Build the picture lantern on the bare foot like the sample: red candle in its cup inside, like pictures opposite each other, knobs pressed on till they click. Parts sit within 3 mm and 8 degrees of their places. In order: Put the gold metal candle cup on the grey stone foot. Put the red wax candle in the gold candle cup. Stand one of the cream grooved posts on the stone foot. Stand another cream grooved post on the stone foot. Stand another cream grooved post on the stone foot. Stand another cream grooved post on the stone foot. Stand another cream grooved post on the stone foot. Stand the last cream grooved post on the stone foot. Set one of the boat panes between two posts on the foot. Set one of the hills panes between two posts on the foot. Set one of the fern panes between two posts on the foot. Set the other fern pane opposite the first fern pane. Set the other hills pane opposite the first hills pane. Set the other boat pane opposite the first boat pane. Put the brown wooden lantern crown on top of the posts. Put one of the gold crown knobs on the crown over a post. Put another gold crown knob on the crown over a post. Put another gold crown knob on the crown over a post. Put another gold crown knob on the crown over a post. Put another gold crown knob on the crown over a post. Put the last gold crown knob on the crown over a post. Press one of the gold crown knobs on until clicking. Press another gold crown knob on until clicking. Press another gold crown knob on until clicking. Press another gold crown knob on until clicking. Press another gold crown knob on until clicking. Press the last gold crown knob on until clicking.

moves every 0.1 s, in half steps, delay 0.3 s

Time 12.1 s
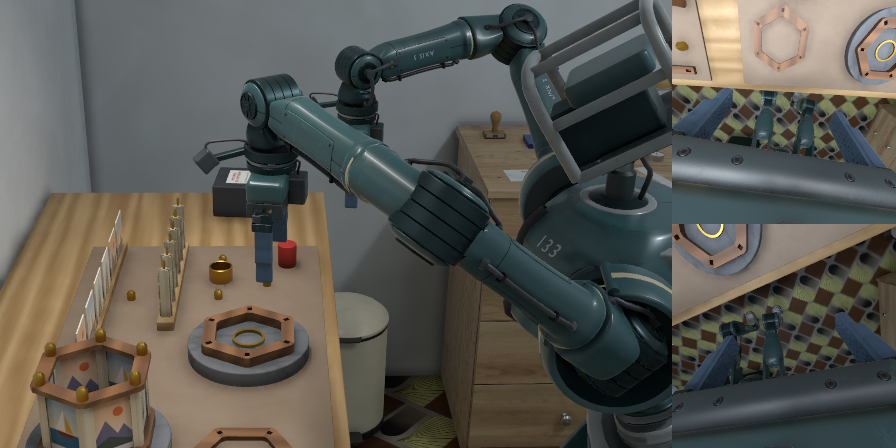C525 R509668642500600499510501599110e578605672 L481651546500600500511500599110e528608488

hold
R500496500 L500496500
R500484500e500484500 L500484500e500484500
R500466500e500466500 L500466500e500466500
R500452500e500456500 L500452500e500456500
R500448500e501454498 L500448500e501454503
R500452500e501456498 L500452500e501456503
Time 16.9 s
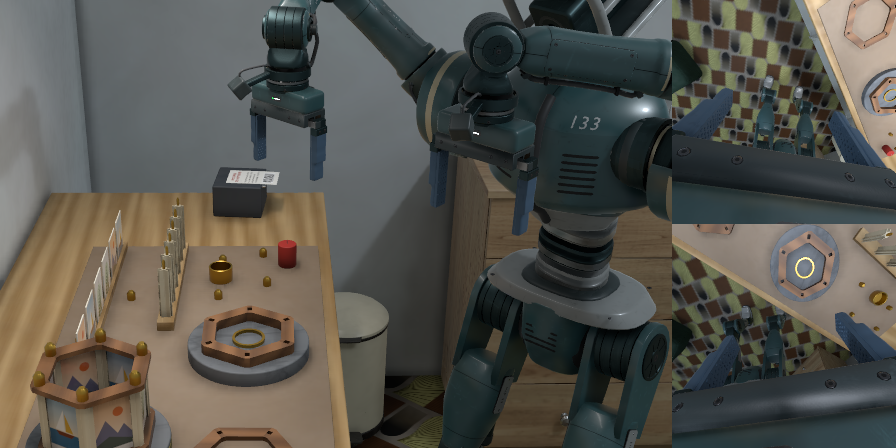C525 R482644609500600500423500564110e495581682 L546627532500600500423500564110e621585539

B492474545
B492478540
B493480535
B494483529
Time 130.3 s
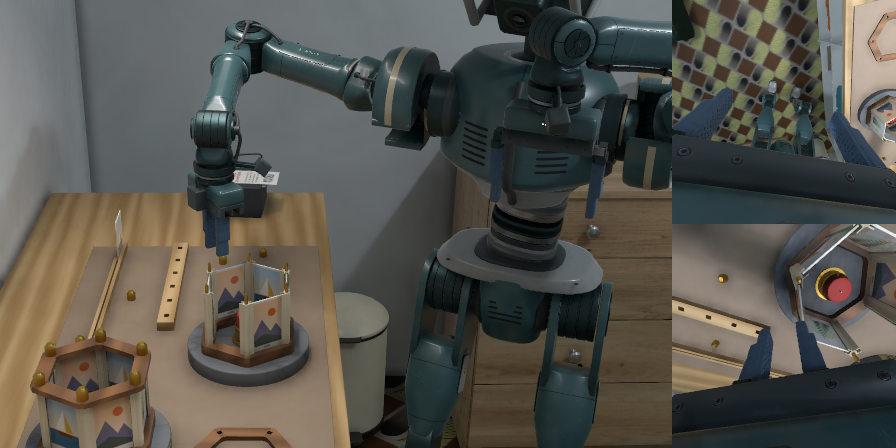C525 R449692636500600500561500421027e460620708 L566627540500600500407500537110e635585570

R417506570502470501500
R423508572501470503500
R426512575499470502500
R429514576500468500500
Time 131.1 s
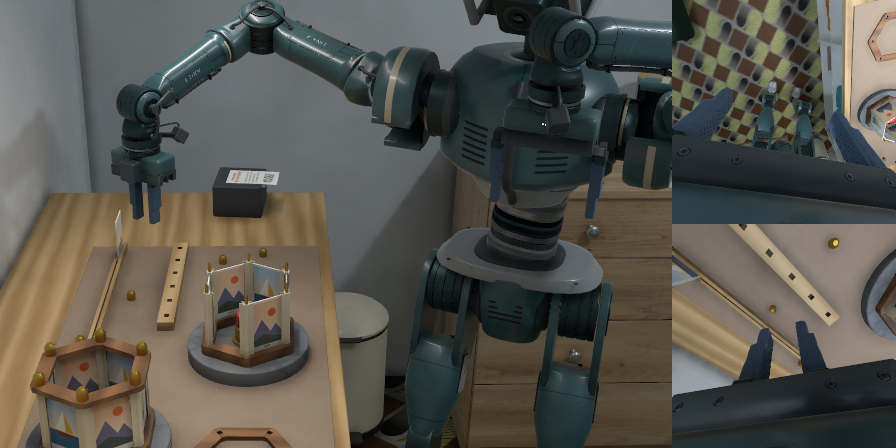C525 R414692666500600500588500453027e466614715 L566627540500600500407500537110e635585570

R455526583499466502500
R460528586502466501500
R468534582502466501500
R476538578500468500500
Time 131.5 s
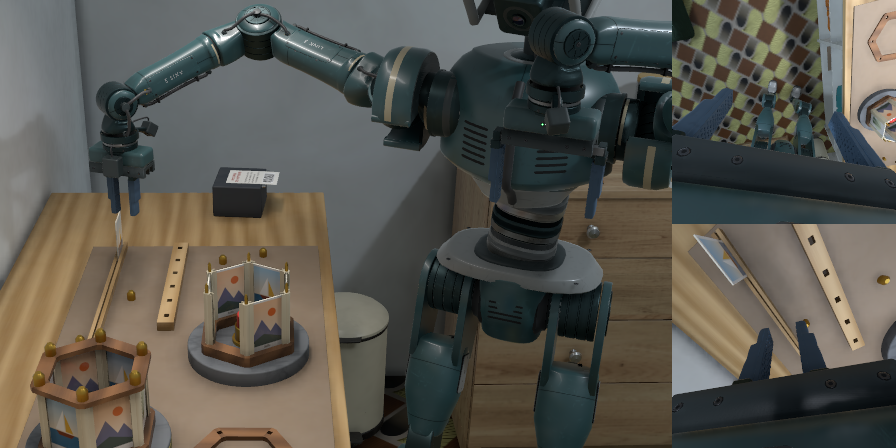C525 R402697683500600500597500476027e465617715 L566627540500600500407500537110e635585570

R484540560500476500500
R492544533502486501500
R498548512
R499544504
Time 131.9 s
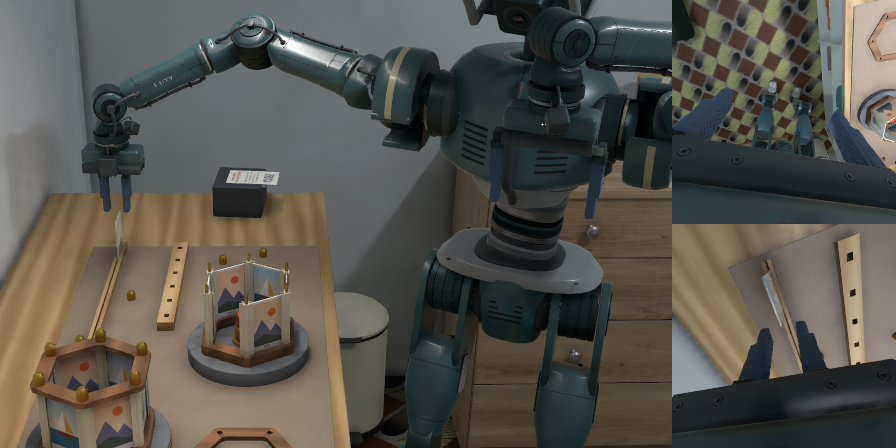C525 R394704701500600501600500500027e463621714 L566627540500600500407500537110e635585570

R500532500
R500514500
R500502500499498502500
hold
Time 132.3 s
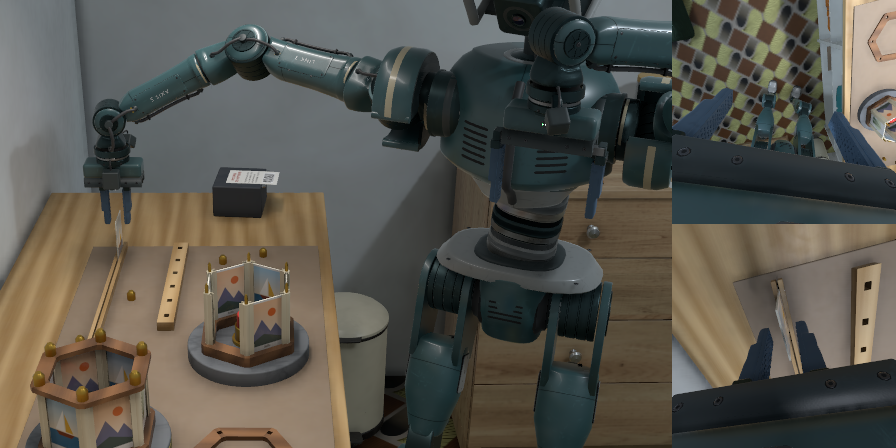C525 R393713705500600501600500506027e461626711 L566627540500600500407500537110e635585570

R500500500500500500500
R500500500501500498472
hold
R500500500500500500500
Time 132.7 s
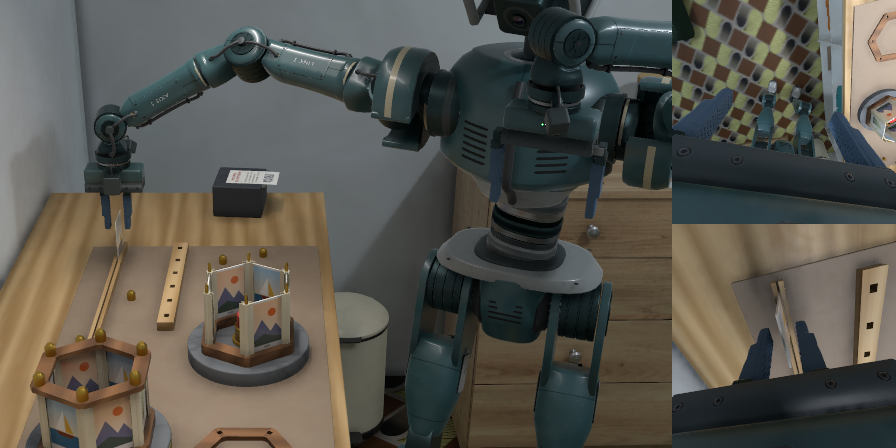C525 R393715705499600501600501507027e461626711 L566627540500600500407500537110e635585570

hold
hold
hold
R500490500
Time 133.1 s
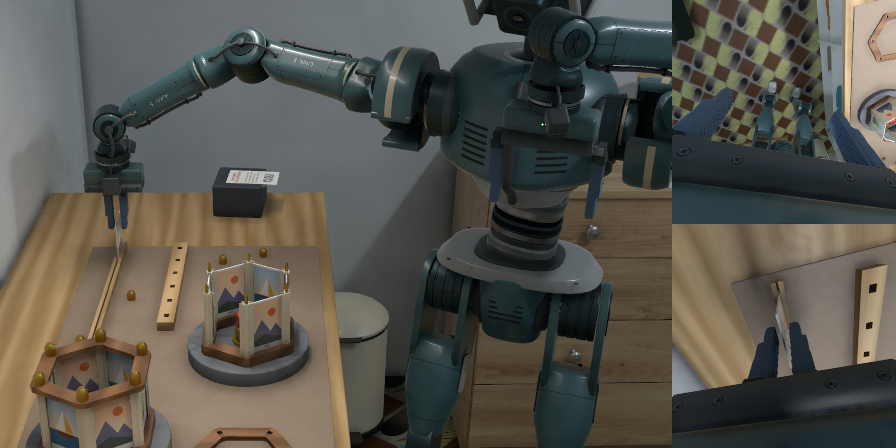C525 R393715705500600501600500507010e461626710 L566627540500600500407500537110e635585570

R500476500
R501460492500498500500e515488518
R504448476500494500500
R510444450500488500500
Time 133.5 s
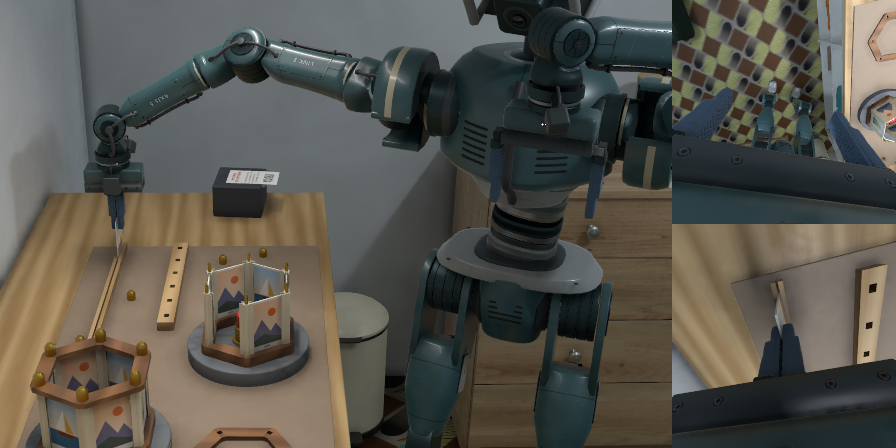C525 R393714705500600501600500507001e461626711 L566627540500600500407500537110e635585570

R515448425500480500500
R520454409500474500500
R526458405500472500500
R531460403500474500500
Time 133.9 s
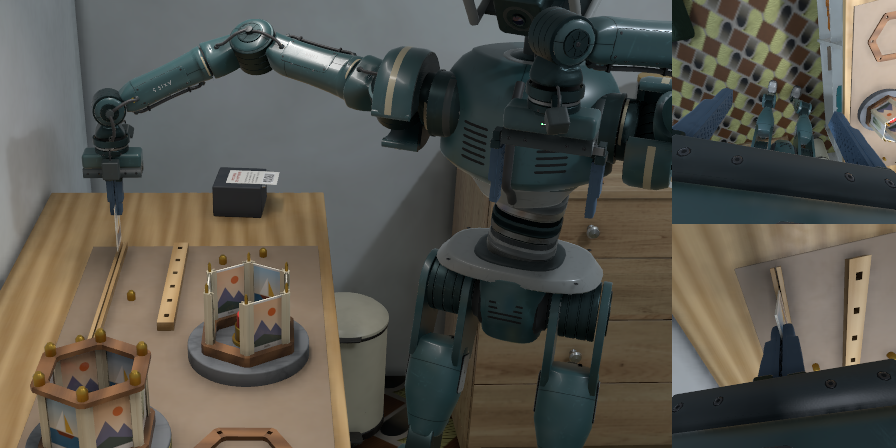C525 R394704700500600501599500511001e463622714 L566627540500600500407500537110e635585570

R536464402498474499500
R540468402498472499500
R544470403500472500500
R548470405500474500500
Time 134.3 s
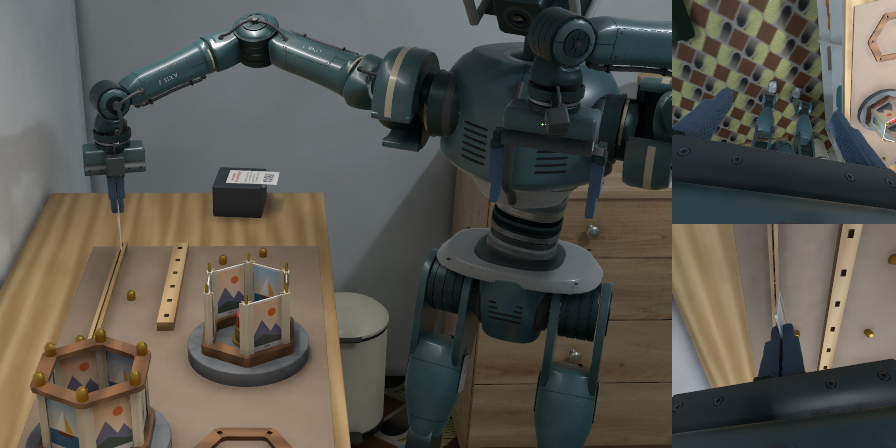C525 R400695680499600501595500530001e464620714 L566627540500600500407500537110e635585570

R551472408501474498500
R555472409499474497500
R558474411498474499500
R562476412500474500500
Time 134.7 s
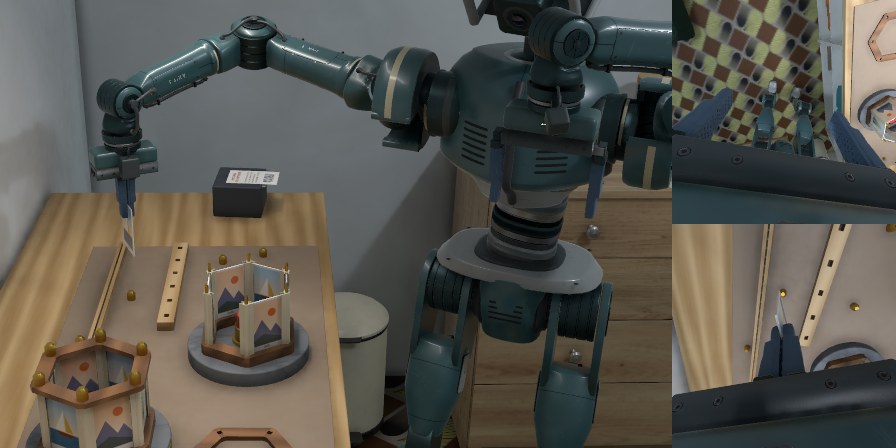C525 R409689659499600501587500549001e462621711 L566627540500600500407500537110e635585570

R565478415500474500500
R567478416500474500500
R570480419500474500500
R574482421498476499500
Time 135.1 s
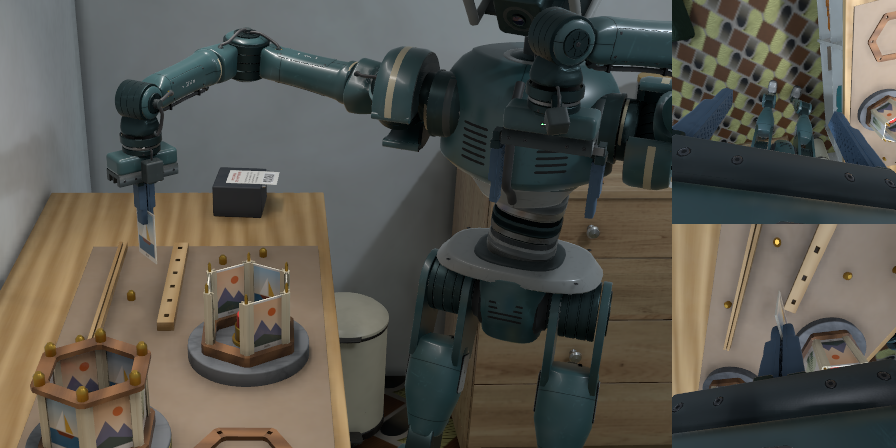C525 R422683640500600501576500565001e458626705 L566627540500600500407500537110e635585570

R576482421499476497500e482542434
R577484424501476498500e485538424
R579486424500476500500
R573494433500480500500
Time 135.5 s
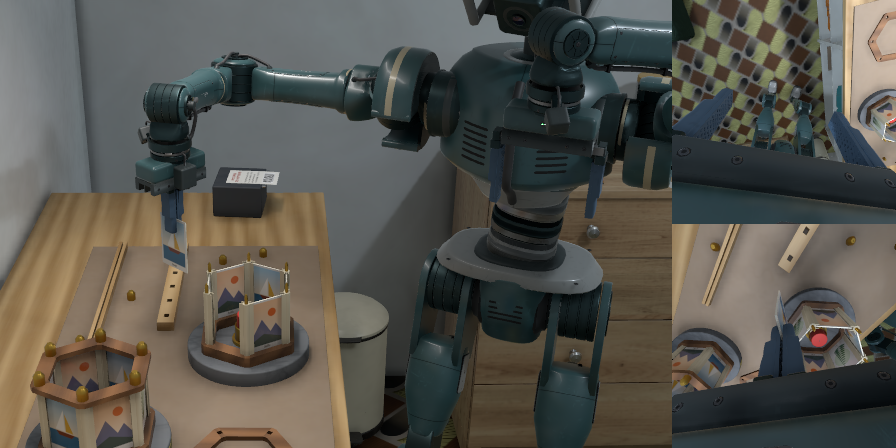C525 R437679622500600500563500578001e454636694 L566627540500600500407500537110e635585570

R560502447500484500500
R540510468500490500500e499504468
R517522487e499492491
R503520497e499496508
